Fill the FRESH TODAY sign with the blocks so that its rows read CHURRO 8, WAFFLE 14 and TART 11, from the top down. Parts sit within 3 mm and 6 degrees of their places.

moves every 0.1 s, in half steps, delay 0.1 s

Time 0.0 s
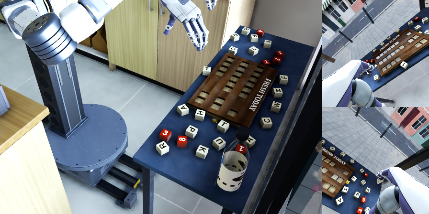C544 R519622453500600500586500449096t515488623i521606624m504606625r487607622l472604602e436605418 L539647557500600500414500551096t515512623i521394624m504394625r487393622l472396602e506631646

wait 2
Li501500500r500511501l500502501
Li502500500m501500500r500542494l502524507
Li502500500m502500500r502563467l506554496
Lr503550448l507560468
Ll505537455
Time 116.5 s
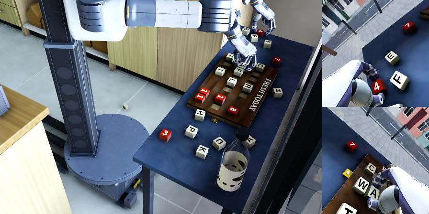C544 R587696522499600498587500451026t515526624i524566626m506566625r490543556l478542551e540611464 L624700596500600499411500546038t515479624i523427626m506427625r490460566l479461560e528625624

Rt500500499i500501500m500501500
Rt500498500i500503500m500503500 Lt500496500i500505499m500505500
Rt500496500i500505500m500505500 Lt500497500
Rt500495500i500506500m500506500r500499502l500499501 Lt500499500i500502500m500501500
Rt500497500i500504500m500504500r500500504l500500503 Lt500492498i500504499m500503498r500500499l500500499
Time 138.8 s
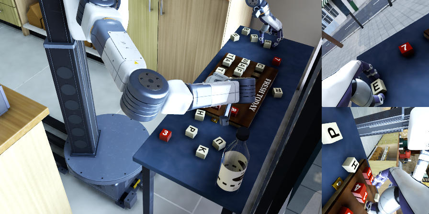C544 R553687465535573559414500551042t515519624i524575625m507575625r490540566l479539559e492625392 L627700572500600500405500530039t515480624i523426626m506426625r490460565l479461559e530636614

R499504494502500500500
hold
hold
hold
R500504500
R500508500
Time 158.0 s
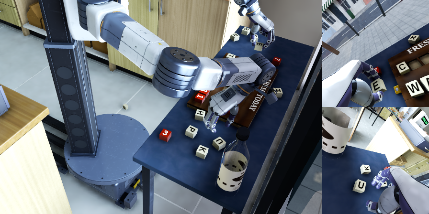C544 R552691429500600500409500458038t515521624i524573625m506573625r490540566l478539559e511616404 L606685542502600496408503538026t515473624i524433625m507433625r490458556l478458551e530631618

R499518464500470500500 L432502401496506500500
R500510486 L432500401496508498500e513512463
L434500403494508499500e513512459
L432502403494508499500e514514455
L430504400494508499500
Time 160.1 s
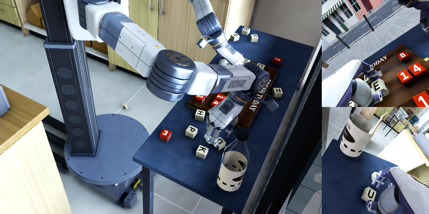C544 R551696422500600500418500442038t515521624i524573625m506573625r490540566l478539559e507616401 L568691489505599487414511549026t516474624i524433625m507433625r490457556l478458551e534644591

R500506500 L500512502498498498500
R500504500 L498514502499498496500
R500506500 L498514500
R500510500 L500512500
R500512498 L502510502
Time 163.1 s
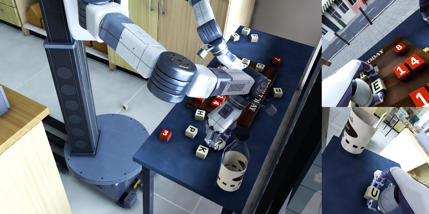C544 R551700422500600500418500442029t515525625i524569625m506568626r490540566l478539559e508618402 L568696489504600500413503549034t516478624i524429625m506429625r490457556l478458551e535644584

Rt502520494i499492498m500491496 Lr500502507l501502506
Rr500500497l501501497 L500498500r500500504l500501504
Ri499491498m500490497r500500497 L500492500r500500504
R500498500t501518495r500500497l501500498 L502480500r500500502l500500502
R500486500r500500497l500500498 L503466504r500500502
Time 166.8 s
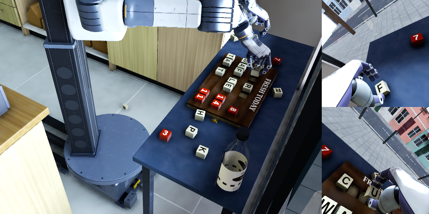C544 R596689505504599487586490450026t516527624i523568625m506567625r490543556l478542551e539607457 L614695584500600500400500506039t515480624i524426625m506427625r490460566l479461560e520635631

R500512500500498500500 L498506500
R500512500 L500504500
R498512500500498502500 L500504500
R498512502 L500506500
R500512502 L500508500
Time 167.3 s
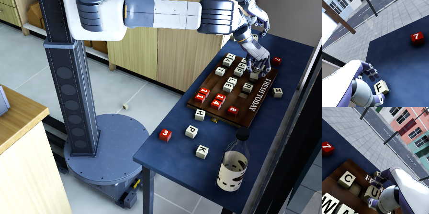C544 R596692505503599486587491452026t516527624i523568625m506567625r490543556l478542551e539609457 L614696584500600500400500505039t515480624i524426625m506427625r490460566l479461560e520635631

R500512502e500516498 L500510500
R500512502e500518496 L500510500
R497508506e500520496 L500508500e502498498
R499504506502500500500e499516494 L500506500e504494499
R500502500512500503500e497510477 L500504498
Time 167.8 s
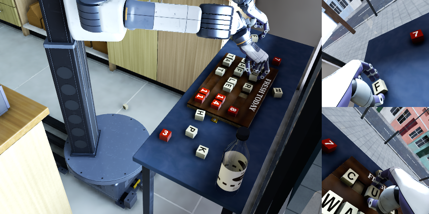C544 R596695506503599487587491452026t516527624i523568625m506567625r490543556l478542551e539613457 L614699584500600500400500505039t515480624i524426625m506427625r490460566l479461560e520636630

R501506494520500504500 L498508498
R501508492520500504500 L500506500
R501510492514500504500
R500506496508500503500
hold
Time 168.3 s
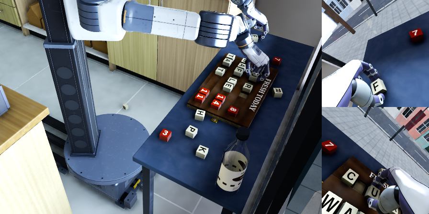C544 R596696505500600498587499451026t516527624i523568625m506567625r490543556l478542551e538615451 L614700584500600500400500505039t515480624i524426625m506427625r490460566l479461560e521636630

hold
Rt500512497i500495499m499494498 Lt500495500i499505500m500505500
Rt500504499i500498499m500498499
Rt500499500i500501500m500501500 Lt500495500i500506500m500505500
Rt500497500i500503500m500503500 Lt500496500i500504500m500504500
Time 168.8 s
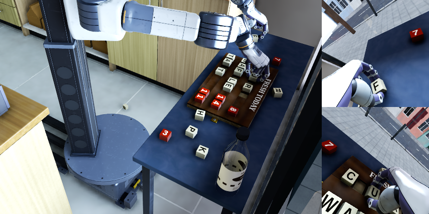C544 R596697505499600500587501451027t515526624i524568625m506568625r490543556l478542551e538615450 L614700584500600500400500505030t515476624i523431625m506431625r490460566l479461560e520636630

Rt500496500i500505500m500504500 Li500502499m500501499
Lt501490497i499504498m500504498r500500498l500500498
Rt500497500i500501500m500503500r500499502l500499502 Lt501483495i499507498m500507497r500500497
Rt500498500r500499504l500499503 Lt502482494i499508498m500508497r500500497l501500497
Rr500497505l501498506 L500498500t501482495i499510498m499509497r500500497
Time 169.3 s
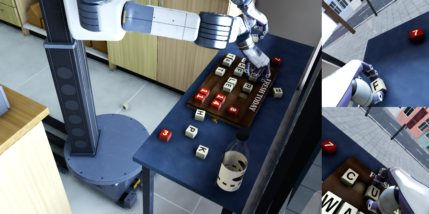C544 R596697505499600500587500451036t515522624i524573625m506573625r490542557l478541552e538615450 L614700584500600500400500505026t515473624i523432625m507432625r490460564l478461558e520636630

R500490500i500501500r500499506 L500486500r500500497l501499498
R500478500i500501501l500500503 L500470498r500500497l501500498
R498462498r500501503l500500502 L499450496m500509497r500500497l500500498
R493456493500498500500r500500502l500500502 L495440491
R478460479 L489444476500504500500r500499497l500500498
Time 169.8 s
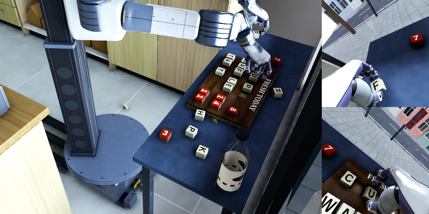C544 R596692505500600500587500451038t515521624i524573626m506573625r490541564l478540558e538613449 L614693584500600500400500505025t515473624i523433625m506433625r490460560l479460554e520634631

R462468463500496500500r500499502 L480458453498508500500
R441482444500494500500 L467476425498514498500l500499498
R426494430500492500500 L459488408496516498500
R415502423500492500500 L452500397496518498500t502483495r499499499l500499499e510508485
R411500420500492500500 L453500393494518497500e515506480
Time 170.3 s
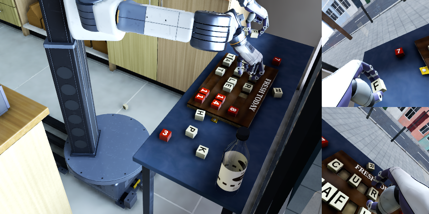C544 R583686493500600500590500456038t515521624i524573626m506573625r491540566l478540559e533606435 L607685568502600498401502514025t515473624i524433625m506433625r490459557l478459552e521632631

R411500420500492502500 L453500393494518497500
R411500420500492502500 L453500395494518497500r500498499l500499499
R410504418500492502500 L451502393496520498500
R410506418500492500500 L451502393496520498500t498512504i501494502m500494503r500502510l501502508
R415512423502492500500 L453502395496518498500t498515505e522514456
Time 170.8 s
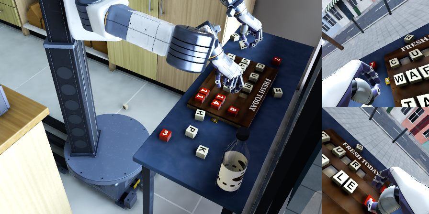C544 R560686474500600500593500462038t515521624i524573626m506573625r491540566l478540559e518605412 L594686542504600494405506530001t517457619i522442623m506441622r490457556l478458551e525635624

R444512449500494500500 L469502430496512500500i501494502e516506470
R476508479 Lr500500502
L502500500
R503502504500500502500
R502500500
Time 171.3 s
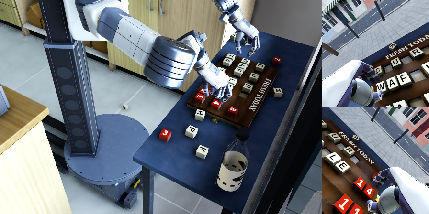C544 R551688465500600500594500465038t515521624i524573626m506573625r491540566l478540559e506606400 L589686530504600491407507536022t515472624i524435625m506434625r490460566l479461559e528637618

hold
hold
hold
R495500495 L501500506500494500500t500507500i500492500m500492500
R487498488 L503500510500484500500
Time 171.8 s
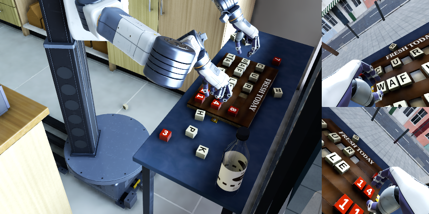C544 R551688465500600500594500465038t515521624i524573626m506573625r491540566l478540559e506606400 L589686530504600491407507536023t515472624i524434626m506434625r490460566l479461559e528637619

R473498474500498500500 L505500521502466500500t500506500
R462500467500496500500e444514461 L510500533502450500500
R455512460500496500500e433526457 L514500546502434502500
R454526462500496500500e433536459 L517502557504420502500
R468534470500496500500e447538473 L519504561503412504500e509506479
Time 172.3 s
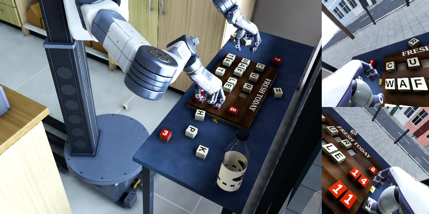C544 R543689458500600500595500467038t515521624i524573626m506573625r491540566l478540559e496609393 L592686538506600494400505498038t515479624i524427626m506427625r490460566l479461559e528639617

R482534482e471526486 L521502559503412504500
R491522491e488514497 L523502561501412504500
Re496506500 L521502559501414504500
L519504561501414504500
L519502561501414504500
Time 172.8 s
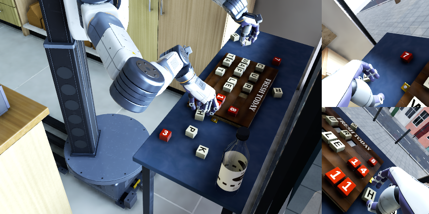C544 R539695455500600500595500469038t515521624i524573626m506573625r491540566l478540559e488614390 L597686553505600499429502430038t515479624i524427626m506427625r490460566l479461559e531640608

L519504561501414504500
L521506561501414504500
L521516561500414504500
L519524561500414502500e517486446
L517528555500424502500
